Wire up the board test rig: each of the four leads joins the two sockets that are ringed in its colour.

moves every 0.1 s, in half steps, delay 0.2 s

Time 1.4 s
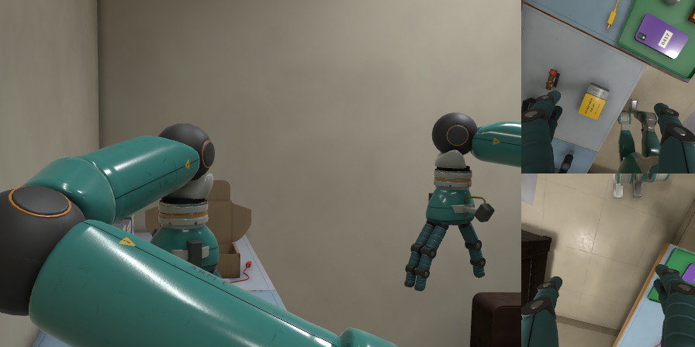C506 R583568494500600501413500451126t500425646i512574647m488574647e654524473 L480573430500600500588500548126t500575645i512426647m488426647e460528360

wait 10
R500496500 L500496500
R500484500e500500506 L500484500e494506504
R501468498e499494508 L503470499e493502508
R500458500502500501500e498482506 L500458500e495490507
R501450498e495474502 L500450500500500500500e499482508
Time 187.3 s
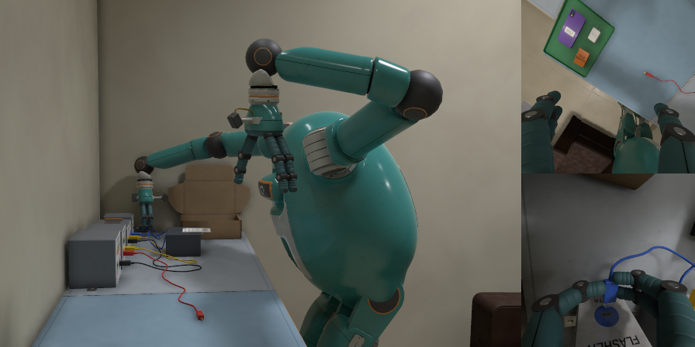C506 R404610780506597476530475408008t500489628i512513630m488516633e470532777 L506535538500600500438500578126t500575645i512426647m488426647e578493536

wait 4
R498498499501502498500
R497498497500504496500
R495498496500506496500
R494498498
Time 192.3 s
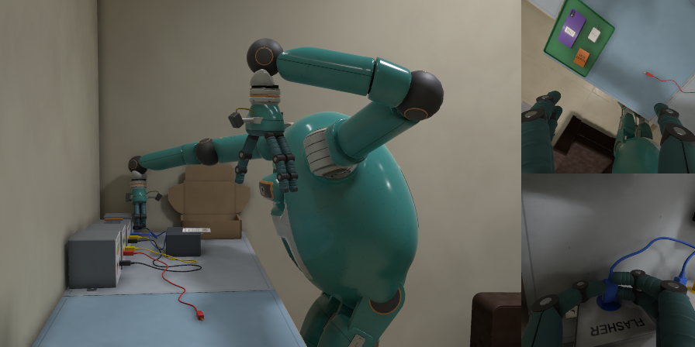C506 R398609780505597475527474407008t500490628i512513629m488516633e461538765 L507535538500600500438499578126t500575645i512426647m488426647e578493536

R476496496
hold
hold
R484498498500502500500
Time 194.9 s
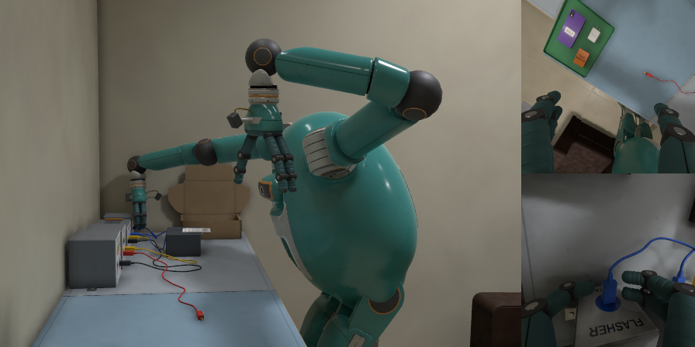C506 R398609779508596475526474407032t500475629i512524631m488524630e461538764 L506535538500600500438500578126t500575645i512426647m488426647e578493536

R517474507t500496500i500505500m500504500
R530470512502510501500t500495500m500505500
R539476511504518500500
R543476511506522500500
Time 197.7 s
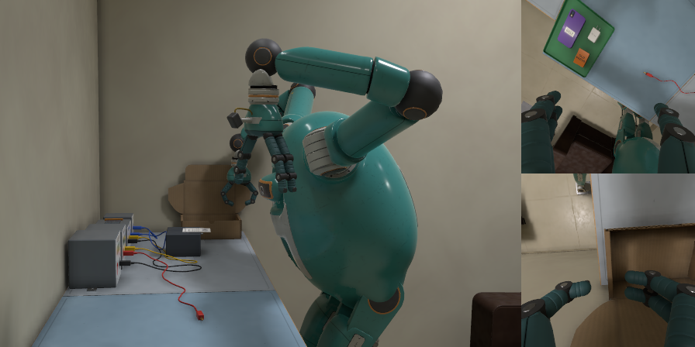C506 R487590802501600500401501487041t500470629i512529631m488528631e543485788 L506535538500600500438500578126t500575645i512426647m488426647e578493536

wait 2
R500510500
R500522500
R500536500
R500546500t500506500i500496500m500495500
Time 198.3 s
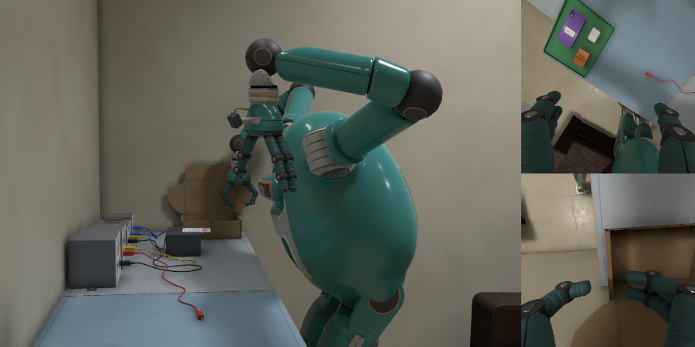C506 R487592801501600500401501487041t500470629i512529631m488528631e542485789 L506535538500600500438500578126t500575645i512426647m488426647e578493536

R500554500t500507500i500495500
R500556500i500495500m500495500e470524516
R500550500i500495500m500495500
R500540500i500495500m500495500
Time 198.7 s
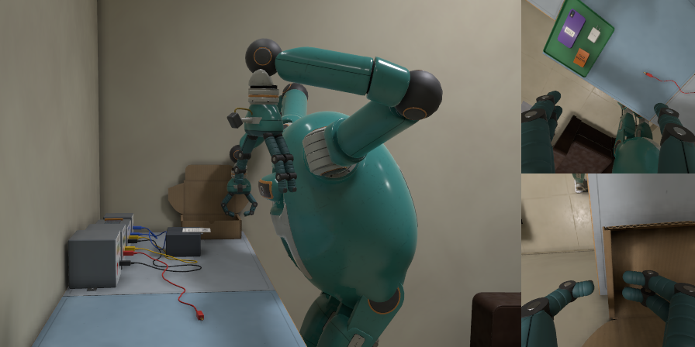C506 R487603801501600500401501487031t500476629i512525631m488524631e536489792 L506535538500600500438500578126t500575645i512426647m488426647e578493536

R502524501t500501500i500495500m500495500
R500512500t500502500i500495500m500495500
Rt500503500i500495500m500495500
R500502500t500504500i500495500m500495500
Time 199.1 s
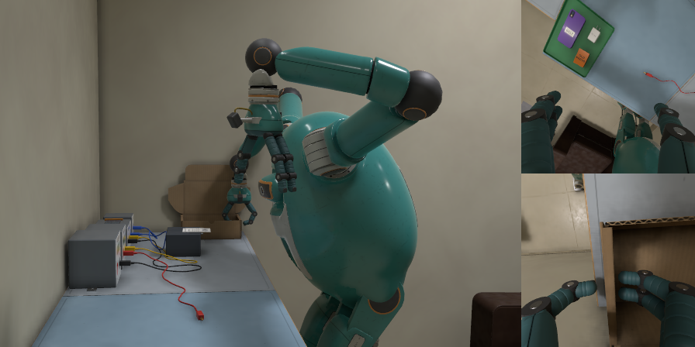C506 R487609801501600500401501487024t500478629i512519631m488519631e532491793 L506535538500600500438500578126t500575645i512426647m488426647e578493536

Rt500504500i500495500m500495500
Rt500504500i500495500m500495500
Rt500504500i500495500m500499500
Rt500504500i500495500
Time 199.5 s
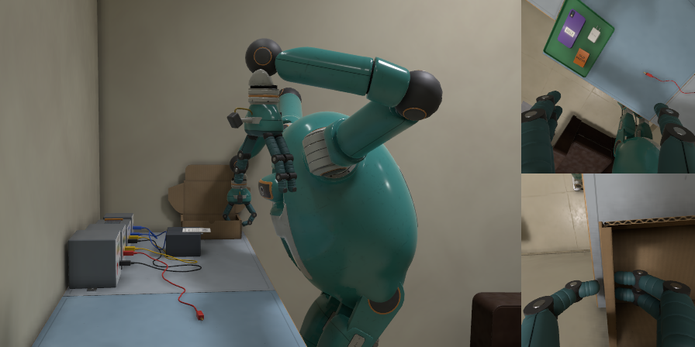C506 R487610801501600500401501487014t500482630i512514631m488514631e531492793 L506535538500600500438500578126t500575645i512426647m488426647e578493536

Rt500504500i500495500
Rt500504500i500500499
Rt500502500i500501500
Rt500505496i500495497m500495497
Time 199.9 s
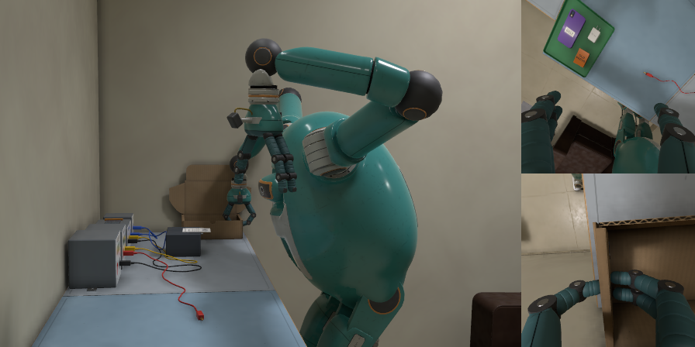C506 R487610801501600500401501487009t500486630i512511631m488514631e531492793 L506535538500600500438500578126t500575645i512426647m488426647e578493536

R500498500t500510493i500489495m500490495
R500484500t500513490i500485492m500487493
R498468499
R499446497t500513492m500490495
R498430495i500486492
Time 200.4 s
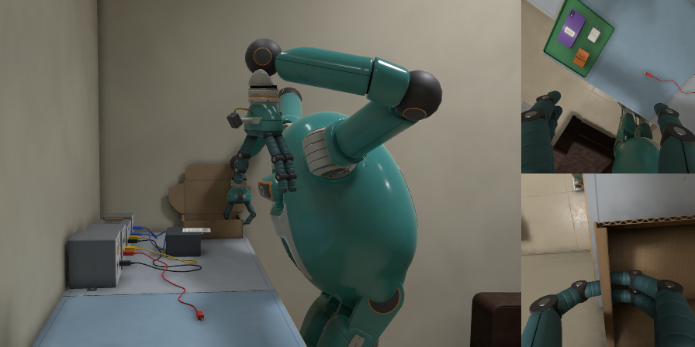C506 R487607801501600500401501487004t500488628i512509630m488510629e534490792 L506535538500600500438500578126t500575645i512426647m488426647e578493536

R496418490
R493414484
R486418475e541484480
R479426466e529490486
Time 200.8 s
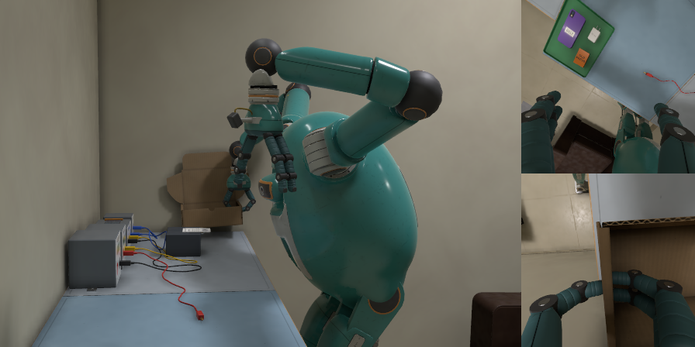C506 R486592800501600500401501487004t500488629i512509631m488510630e543484788 L506535538500600500438500578126t500575645i512426647m488426647e578493536

R475448460
R475470462
R485488474
hold
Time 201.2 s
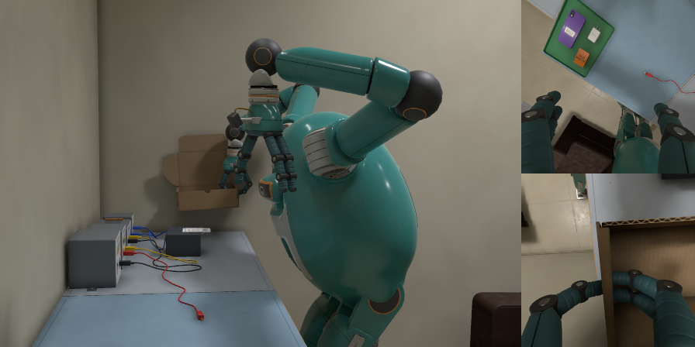C506 R482578793501600500401501487004t500488629i512509631m488510630e546483786 L506535538500600500438500578126t500575645i512426647m488426647e578493536

hold
R499500502499500502500
hold
R500500500 B500501500
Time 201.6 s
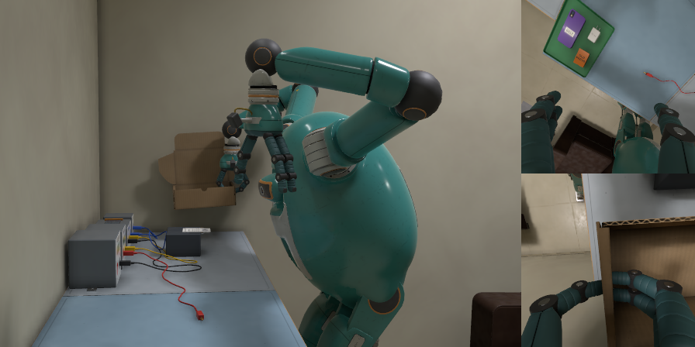C506 R481577790501600500401501487004t500488629i512509631m488510630e546483786 L506535538500600500438500578126t500575645i512426647m488426647e578493536

B500504500
B500507500
B500510500
B500513500
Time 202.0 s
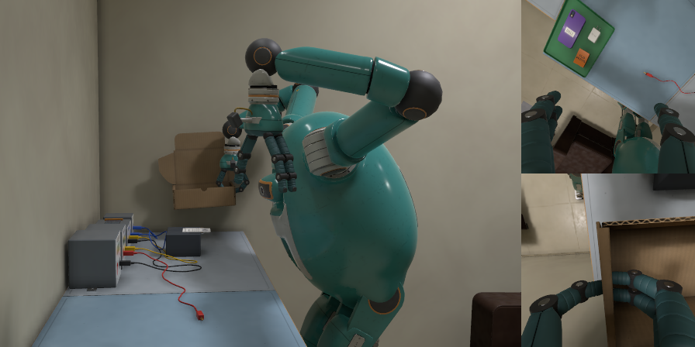C506 R481577790501600500401501487004t500488629i512509631m488510630e546483784 L506535537500600500438500578126t500575645i512426647m488426647e579493535

B501516500
B501518500
B500521500
B500523500
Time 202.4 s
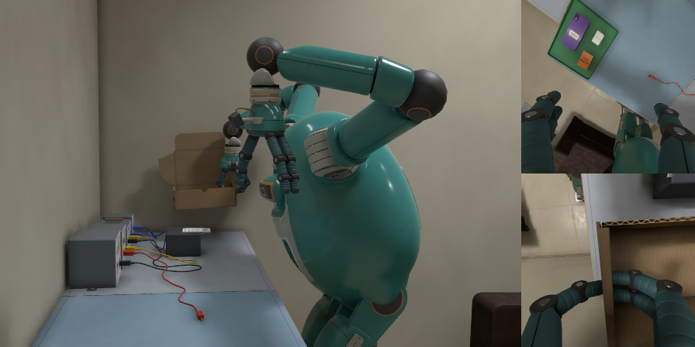C506 R482577784501600500401501487004t500488629i512509631m488510630e547483778 L507535531500600500438500578126t500575645i512426647m488426647e579493528

B500526500
B501528500
B501529500
B501531500
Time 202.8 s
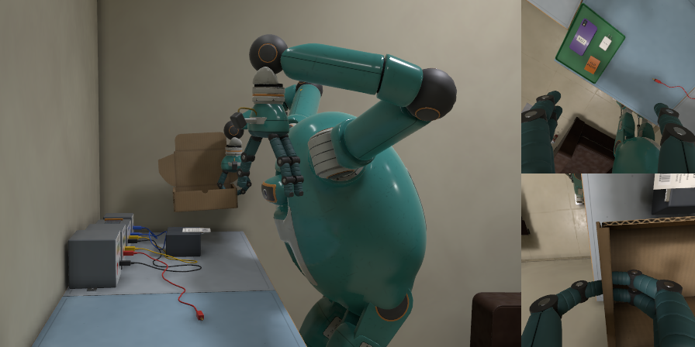C506 R483577773501600500401501487004t500488629i512509631m488510630e549483767 L509535521500600500438500578126t500575645i512426647m488426647e581493517

B500533500
B500535500
B501536500
B501538500
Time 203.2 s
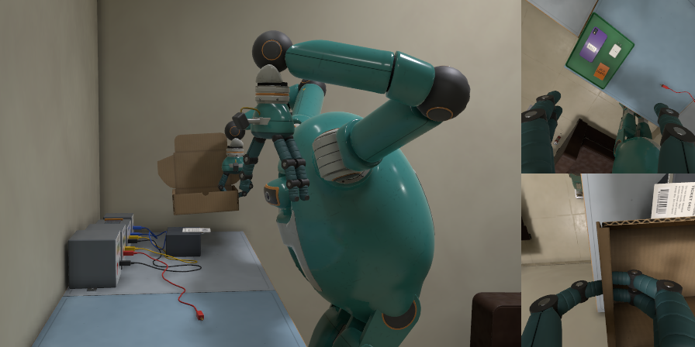C506 R485577760501600500401501487004t500488629i512509631m488510630e551483753 L510535507500600500438500578126t500575645i512426647m488426647e583493504

Rt500513492i500485491m500489494 B501538500
B501539500
B501540500
B500540500
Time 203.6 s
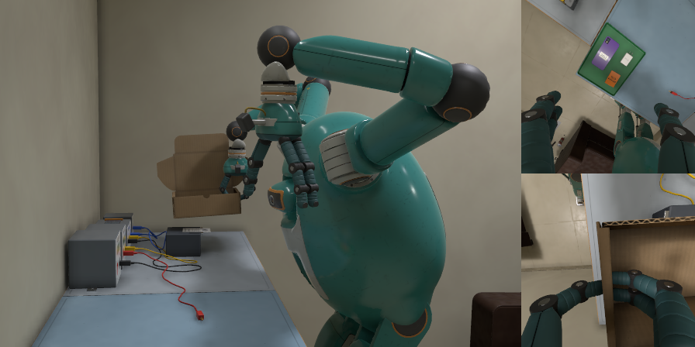C506 R487577743501600500401501487004t500488629i512509631m488510630e553483736 L512535491500600500438500578126t500575645i512426647m488426647e585493487

B500540500
B501540500
B501539500
B501538500
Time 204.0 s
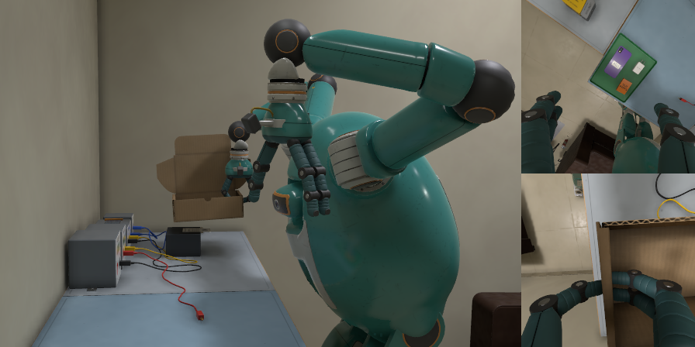C506 R490577726501600500401501487004t500488629i512509631m488509630e555483719 L515535473500600500438500578126t500575645i512426647m488426647e587493470

B501538500
B501538500
B500536500
B500535500
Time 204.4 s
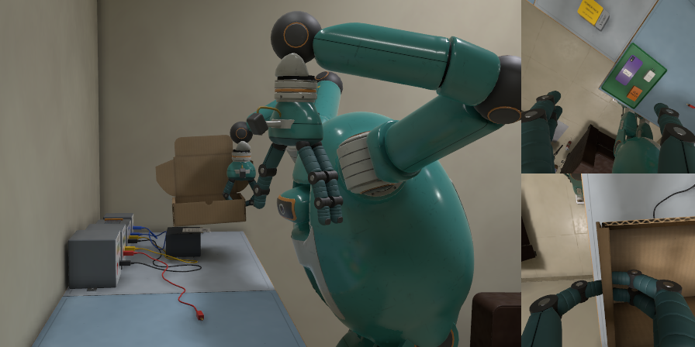C506 R492577709501600500401501487004t500488629i512509631m488509630e557483703 L517535457500600500438500578126t500575645i512426647m488426647e589493453

B501533500
B501532500
B500529500
B500527500
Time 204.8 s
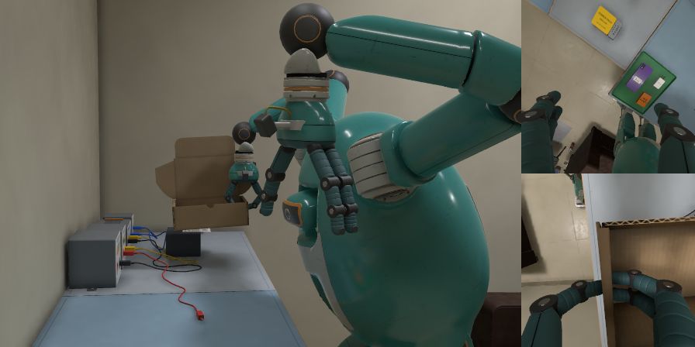C506 R494577694501600500401501487004t500488629i512509631m488509630e559483688 L519535442500600500438500578126t500575645i512426647m488426647e591493439

B501525500
B501523500
B500521500
B500518500
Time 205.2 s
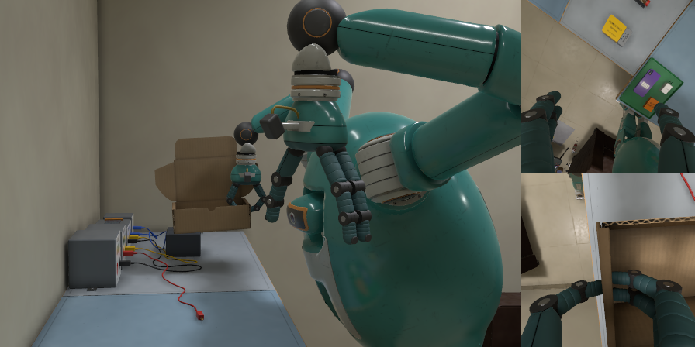C506 R495577683501600500401501487004t500488629i512509631m488509630e561483677 L521535430500600500438500578126t500575645i512426647m488426647e593493428

B500516500
B500513500
B500510500
B501507500
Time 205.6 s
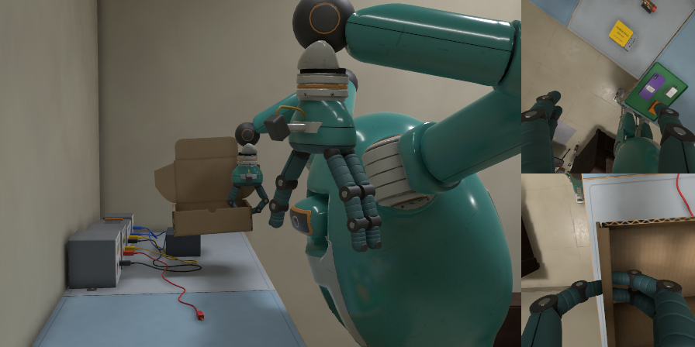C506 R496577675501600500401501487004t500488629i512509631m488509630e562483670 L522535423500600500438500578126t500575645i512426647m488426647e594493421

B501504500
hold
hold
hold
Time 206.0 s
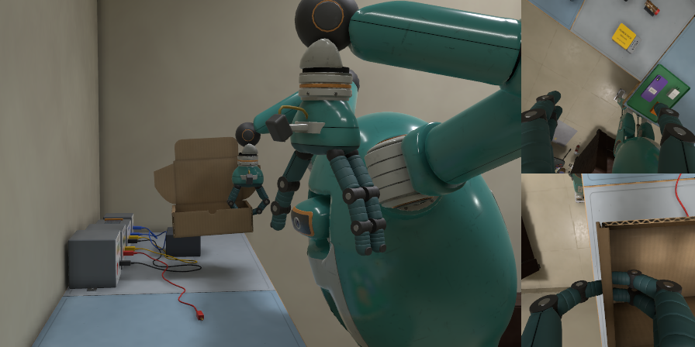C506 R496577673501600500401501487004t500488629i512509631m488509630e562483668 L522535420500600500438500578126t500575645i512426647m488426647e594493419

hold
hold
R500514500t500512493i500485490m500489493
R499532502
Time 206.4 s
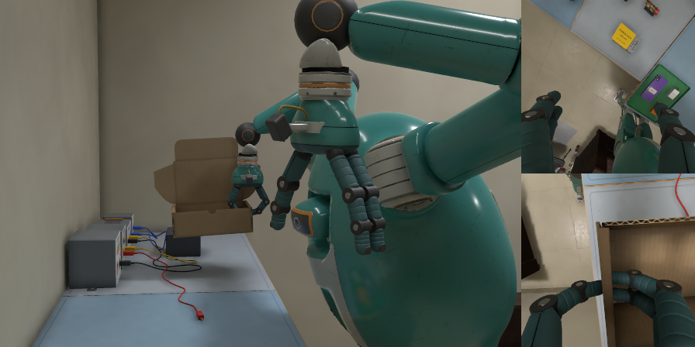C506 R496577673501600500401501487004t500488629i512509631m488509630e562483668 L522535420500600500438500578126t500575645i512426647m488426647e594493419

R499552502
R499564502
R499570502
R499570502501500503500
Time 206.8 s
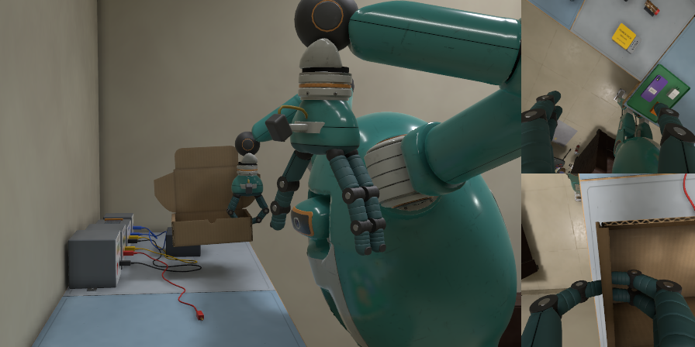C506 R496587673501600499401501487004t500488629i512509631m488509630e556484671 L522535420500600500438500578126t500575645i512426647m488426647e594493419

R499564502
R500556500
R502546501
R500538500
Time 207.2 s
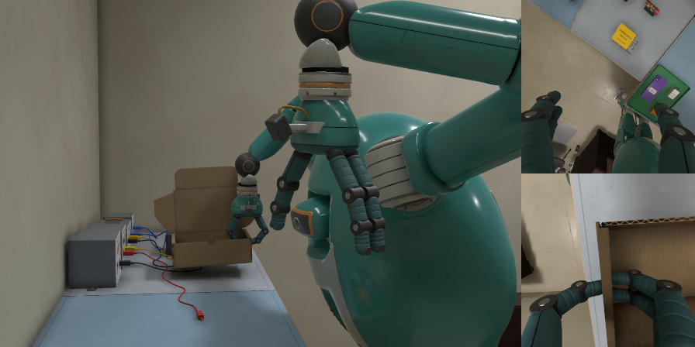C506 R496601673500600500401500487004t500488629i512509631m488509630e547488674 L522535420500600500438500578126t500575645i512426647m488426647e594493419

R500528500
R500518500
R500512500
R500510500
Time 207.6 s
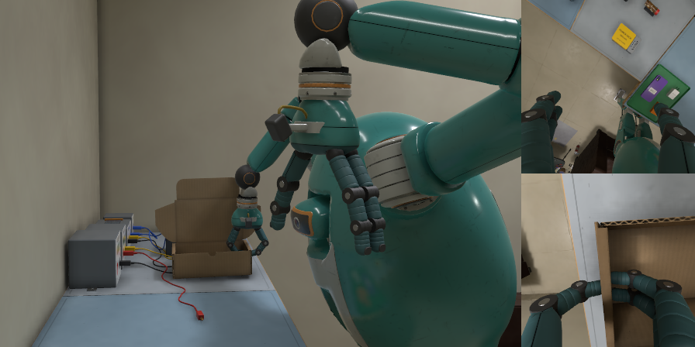C506 R496608673500600500401500487004t500488629i512509631m488509630e543491675 L522535420500600500438500578126t500575645i512426647m488426647e594493419

hold
hold
hold
R500500500501500498500
Rt500510494i500489492m500492495
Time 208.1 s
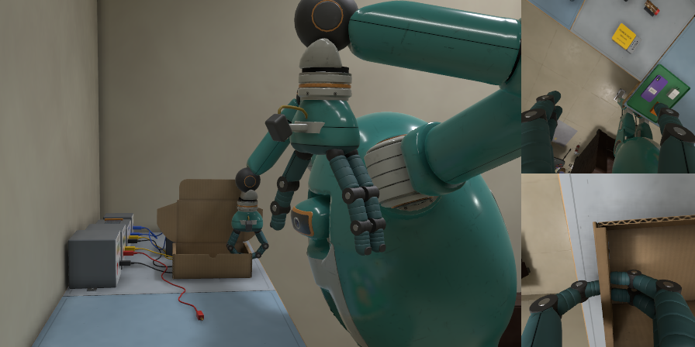C506 R496609673499600500401499487004t500488629i512509631m488509630e542491676 L522535420500600500438500578126t500575645i512426647m488426647e594493419

R500500500500500500500t500503499i500496498m500497499
R501500498t500499500i500501500m500501500
Rt500498500i500502500m500502500
Rt500497500i500503500m500504500
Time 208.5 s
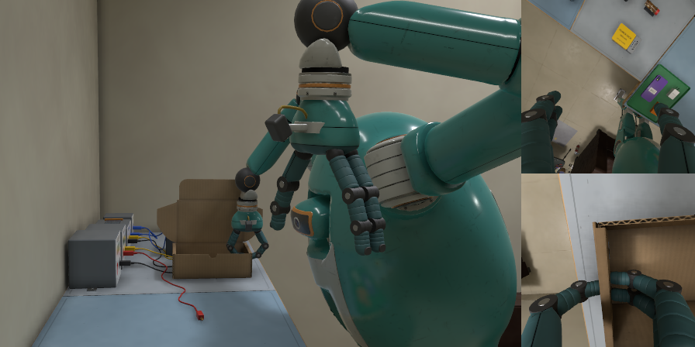C506 R496609673500600500401500487005t500487630i512509631m488509630e542491676 L522535420500600500438500578126t500575645i512426647m488426647e594493419

R500494500t500496500i500504500m500504500
R500484500t500488501i500514500m500512501
R500464500t500485500i500517500m500516501e530488495
R501446498t500488499
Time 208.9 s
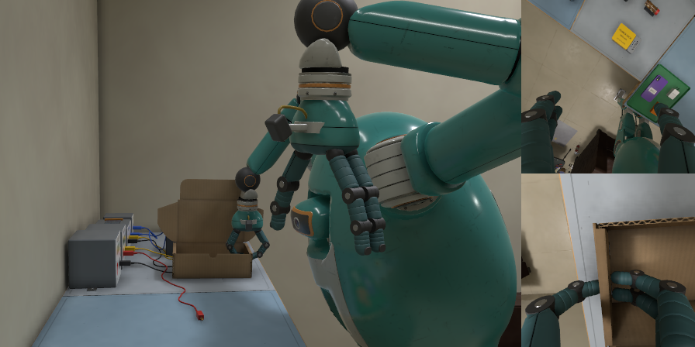C506 R496608673500600500401500487016t500482630i512514631m488515630e543491675 L522535420500600500438500578126t500575645i512426647m488426647e594493419

R501434498t500494499
R500434500
R500448500
R500468500
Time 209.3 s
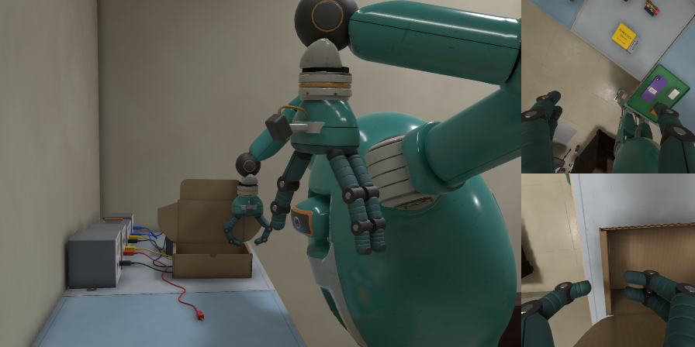C506 R496595673500600500401500487041t500470629i512528631m488528631e552486672 L522535420500600500438500578126t500575645i512426647m488426647e594493419

R500486500
hold
hold
hold
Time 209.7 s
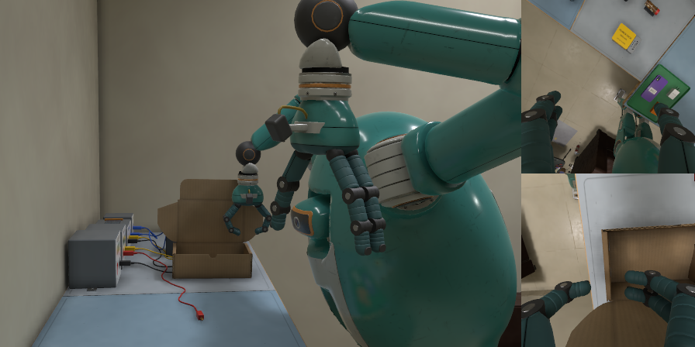C506 R496590673500600500401500487041t500470629i512529631m488528631e555485671 L522535420500600500438500578126t500575645i512426647m488426647e594493419

hold
R497500501
hold
R499500502
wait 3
R489502485t500507500i500495499m500495499
R478504469500498500500
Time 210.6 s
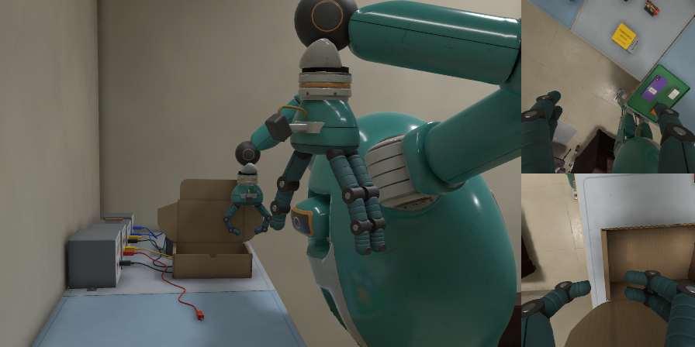C506 R496590673500600500401500487041t500470629i512529631m488528631e555485671 L522535420500600500438500578126t500575645i512426647m488426647e594493419

R470506457500484500500i500495500m500495500
R466506451500468500500i500496500m500496500
R467506450500450500500
R470506453500438500500t500497500i500499500m500499500
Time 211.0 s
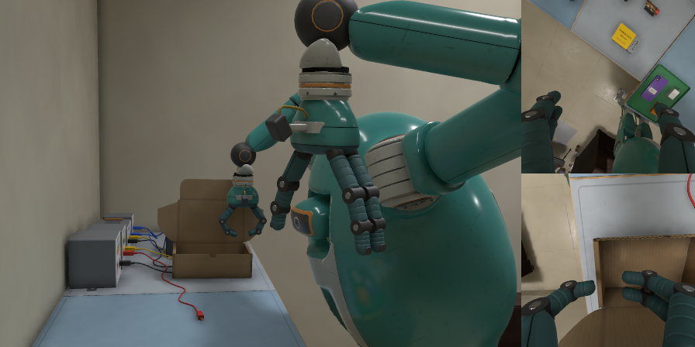C506 R491591666500600500402500479030t500476629i512524630m488524630e549487673 L522535420500600500438500578126t500575645i512426647m488426647e594493419

R472506452498432499500t500503498i500495498m500495498
R472506452498432499500t500501500i500499500m500499500e467526512
R473506454500432500500t500505498i500495499m500495499e468528511
R474508453500432500500t500500501i500501501m500502501
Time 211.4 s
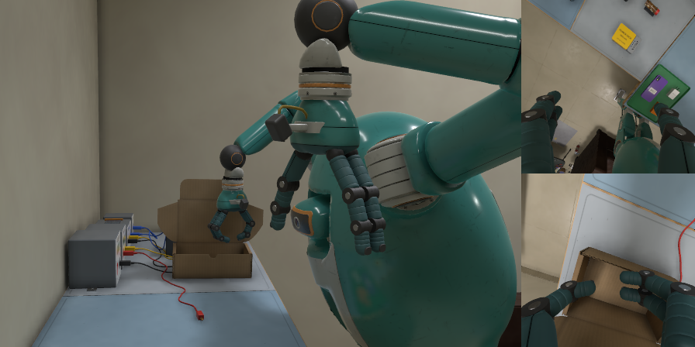C506 R485592656500600500422500438026t500477629i512521630m488520630e542491676 L522535420500600500438500578126t500575645i512426647m488426647e594493419

R477508452500432500500
R477504452500434500500
R479506450500432500500
R479506450500432500500
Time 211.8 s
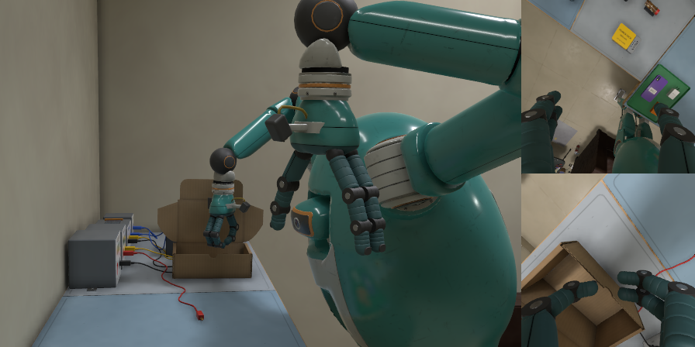C506 R479594646500600500463500407025t500478629i512520630m488521630e533496677 L522535420500600500438500578126t500575645i512426647m488426647e594493419

R479506450498432499500
R482506449498434499500
R484506448500432500500
R486506449500432500500
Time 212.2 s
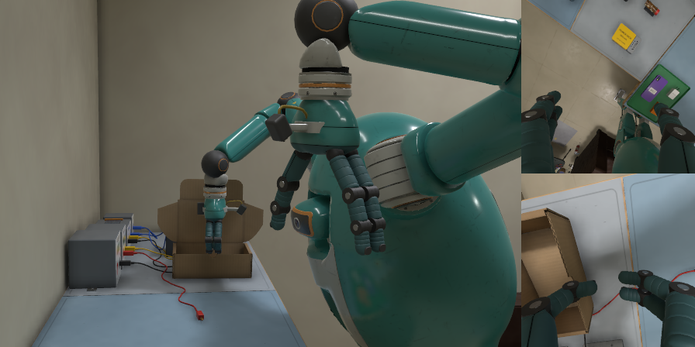C506 R475595635500600500513500401026t500478629i512521630m488522630e524502677 L522535420500600500438500578126t500575645i512426647m488426647e594493419

R486506449500432500500
R489506448500434500500
R490506446500432500500
R492506447498432499500
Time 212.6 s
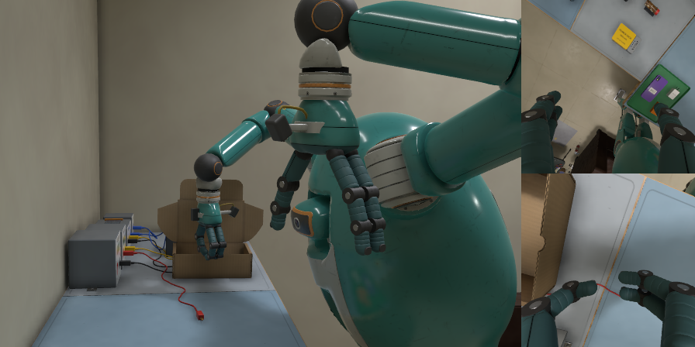C506 R472596624500600500560500420026t500478629i512521630m488522630e514508676 L522535420500600500438500578126t500575645i512426647m488426647e594493419

R493506448498434499500e454522481
R494508446500432500500e450522480
R494508446500432500500e453522478
R499510445500432500500e452524474
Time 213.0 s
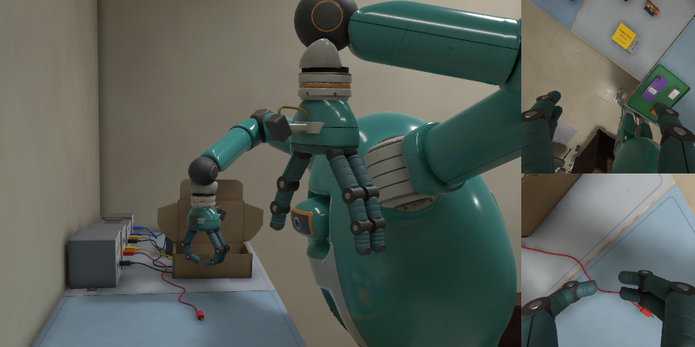C506 R470597612500600500591500459026t500478629i512521630m488522630e504513672 L522534420500600500438500578126t500575645i512426647m488426647e594493419

R498504447500432500500e455520473
R499508444498436499500
R501510434498452499500
R501512423500468500500
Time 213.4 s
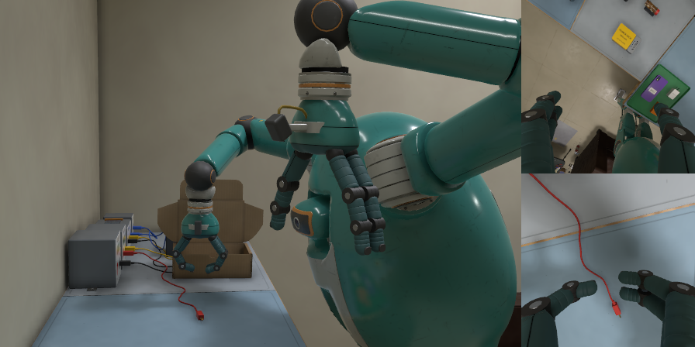C506 R469599600500600500600500509026t500478629i512521630m488522630e493519666 L522535420500600500438500578126t500575645i512426647m488426647e594494419

R506516418500484500500
R508520423
R506522444
R504520463
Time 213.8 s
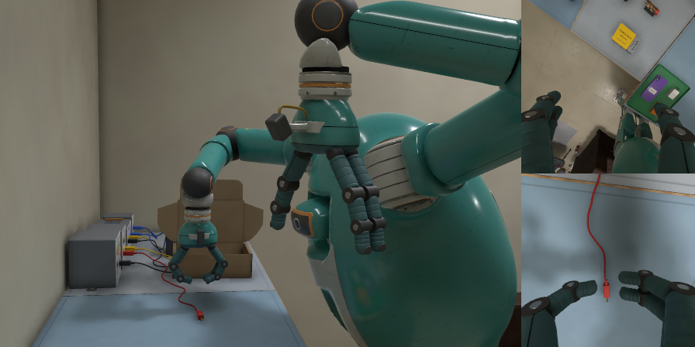C506 R470602584500600500596500530026t500478629i512521630m488522630e481527654 L522535420500600500438500578126t500575645i512426647m488426647e594494419

R503516482
R501510492
hold
R501502498
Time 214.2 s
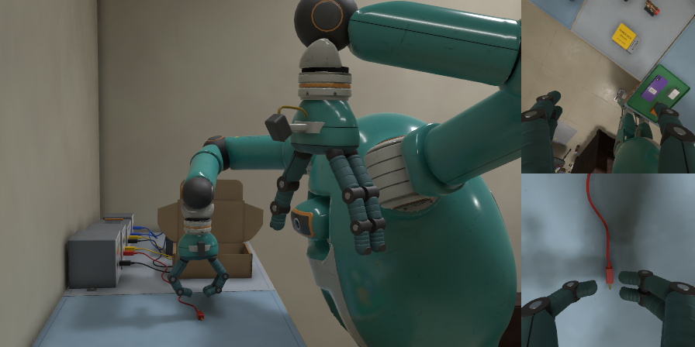C506 R471606577500600500596500529026t500478629i512521630m488522630e477531649 L522535420500600500438500578126t500575645i512426647m488426647e594494419

hold
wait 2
R501508503
R502518505
R500526504
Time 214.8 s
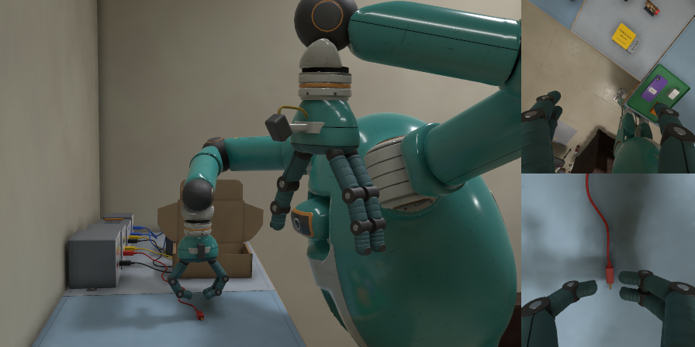C506 R471607576500600500596500529026t500478629i512521630m488522630e477531649 L522535420500600500438500578126t500575645i512426647m488426647e594494419

R501532503
R501532503
R501530503
R500524500
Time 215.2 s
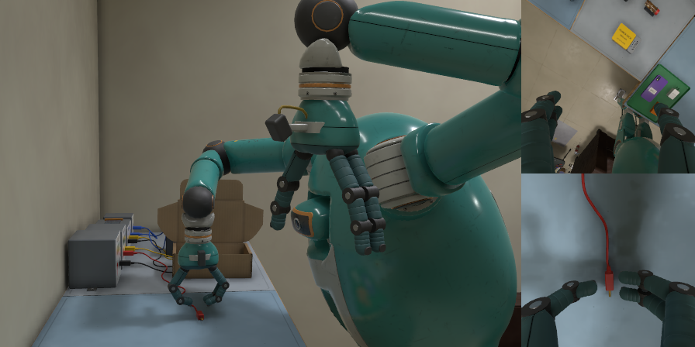C506 R471613577500600500596500529026t500478629i512521630m488522630e478535649 L522535420500600500438500578126t500575645i512426647m488426647e594494419

R500518500t500504500i500496500m500496500
R500512500t500505500i500495500m500495500
R500506500t500505500
R500502500i500495500m500495500
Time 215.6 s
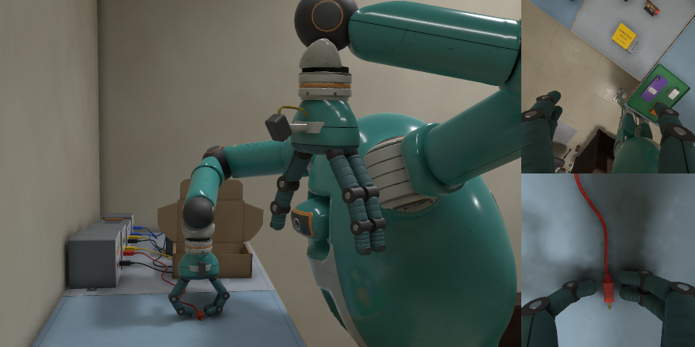C506 R471617577500600500596500529023t500479629i512519630m488520630e478538649 L522535420500600500438500578126t500575645i512426647m488426647e594494419

Rt500502500i500495500m500495500
Rt500502500i500495500m500495500
Rt500503500i500495500m500495500
Rt500503500i500495500m500495500
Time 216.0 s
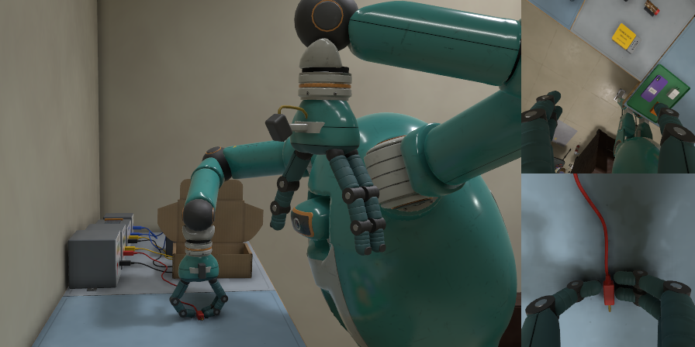C506 R471618577500600500596500529013t500483629i512514630m488514630e478538649 L522535420500600500438500578126t500575645i512426647m488426647e594494419

Rt500504500i500495500m500495500
Rt500499500i500499500m500499500
Rt500508495i500494496m500493496
R499500502t500517488i500487491m500486491
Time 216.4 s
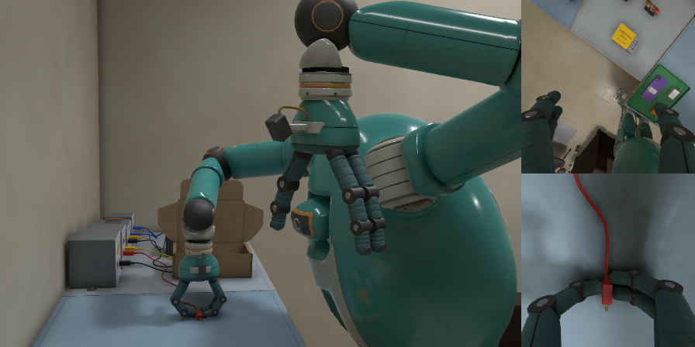C506 R471618577500600500596500529008t500485630i512509631m488511631e478538649 L522535420500600500438500578126t500575645i512426647m488426647e594494419

R496488505t500523482i500482487m500481487
R491472511500504500500t500523483i500481488m500480487
R482462529500518500500
R471460544500534500500m500479487
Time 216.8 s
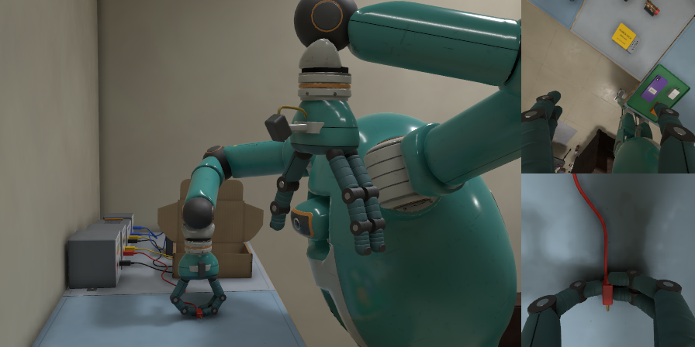C506 R470615579500600500596500528005t500486629i512507629m488511630e478536650 L522535420500600500438500578126t500575645i512426647m488426647e594494419

R465468555500550500500t500523482i500482488
R463476558502560501500i500481488m500478486
R462482560502562501500e530468532
R460484561500562500500
